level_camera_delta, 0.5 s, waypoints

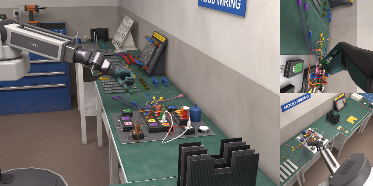R -43 554 1647, 56 75 -33, 52 -1 86, 0, tips 15 37 122, 17 60 122, 7 33 70, -8 28 64, -17 31 56. Base. Camera 678, 0 33 95, 100 0 0

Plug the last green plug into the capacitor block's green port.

R470536470492475484500t502514495i501489497r500500499l501499502 B500501500
